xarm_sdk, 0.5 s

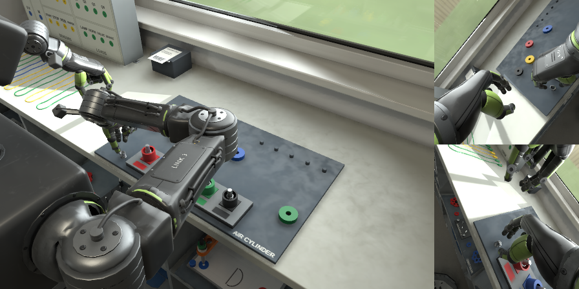R 372 213 64, -1 0 -100, 82 58 -1, 31, tips 15 24 124, 24 69 125, 6 70 126, -10 40 66, -21 39 60. L 408 321 159, -1 0 -100, -94 34 1, 31, tips 15 -24 124, 24 -70 125, 6 -70 125, -10 -40 66, -21 -39 60. Base. Camera -62 -485 709, 59 48 -65, 61 -79 -2
right.set_servo_cartesian([372.4, 212.7, 64.0, -179.6, 0.0, 125.3])
right.set_gripper_position(271)
right.move_thumb(14.9, 24.1, 124.4)
right.move_index(23.8, 69.4, 125.3)
right.move_middle(5.7, 70.0, 125.7)
right.move_ring(-9.8, 40.3, 66.3)
right.move_little(-21.0, 38.8, 59.7)
left.set_servo_cartesian([408.1, 320.7, 159.2, 179.3, -0.4, -110.0])
left.set_gripper_position(271)
left.move_thumb(14.7, -24.2, 124.4)
left.move_index(24.1, -69.8, 125.5)
left.move_middle(6.4, -69.8, 124.8)
left.move_ring(-9.7, -40.3, 65.9)
left.move_little(-21.3, -38.6, 59.8)
base.move(0.0, 0.0, 0.0)

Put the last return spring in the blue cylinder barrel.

right.set_servo_cartesian([372.3, 214.0, 52.6, -179.9, -0.1, 125.3])
right.set_gripper_position(273)
right.move_thumb(14.8, 24.2, 124.4)
right.move_index(23.8, 69.3, 125.3)
right.move_middle(5.7, 69.9, 125.8)
right.move_ring(-9.8, 40.4, 66.4)
right.move_little(-20.7, 38.7, 59.7)
left.set_servo_cartesian([408.1, 320.4, 158.4, 179.3, -0.4, -110.0])
left.move_thumb(14.7, -23.8, 124.3)
left.move_middle(6.3, -69.7, 124.7)
left.move_little(-21.0, -39.1, 59.4)
base.move(0.1, -0.1, 0.0)
